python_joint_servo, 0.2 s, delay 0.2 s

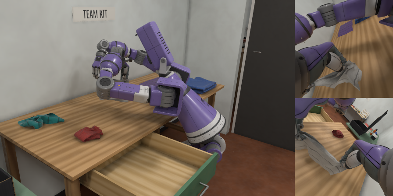R joints 144 35 -87 69 128 -84 -51, 577 -108 1013, 1 0 -100, 0 100 0, 0, tips 14 39 125, 22 49 125, 5 50 126, -13 47 122. L joints 130 15 -62 104 101 -80 3, 400 -108 1013, 0 0 -100, 0 100 0, 0, tips 15 -38 124, 21 -50 125, 4 -49 126, -13 -47 121. Torso joints 266. Base. Camera -69 1446 1491, 19 -92 -35, -98 -21 3
right.servo_j([2.512, 0.616, -1.518, 1.212, 2.237, -1.469, -0.890])
right.gripper.move(0.000)
right.move_thumb(0.014, 0.039, 0.125)
right.move_index(0.022, 0.049, 0.125)
right.move_middle(0.005, 0.050, 0.126)
right.move_ring(-0.013, 0.047, 0.122)
left.servo_j([2.275, 0.267, -1.074, 1.819, 1.755, -1.405, 0.048])
left.gripper.move(0.000)
left.move_thumb(0.015, -0.038, 0.124)
left.move_index(0.021, -0.050, 0.125)
left.move_middle(0.004, -0.049, 0.126)
left.move_ring(-0.013, -0.047, 0.121)
torso.move(0.266)
base.move(0.000, 0.000, 0.000)

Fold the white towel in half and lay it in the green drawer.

right.servo_j([2.513, 0.616, -1.519, 1.215, 2.236, -1.467, -0.887])
right.gripper.move(0.001)
right.move_thumb(0.019, 0.076, 0.107)
right.move_index(0.018, 0.028, 0.115)
right.move_middle(0.005, 0.040, 0.120)
left.servo_j([2.274, 0.270, -1.073, 1.823, 1.755, -1.404, 0.049])
left.move_thumb(0.020, -0.072, 0.108)
left.move_index(0.019, -0.029, 0.115)
left.move_middle(0.005, -0.038, 0.120)
base.move(-0.001, 0.000, 0.011)
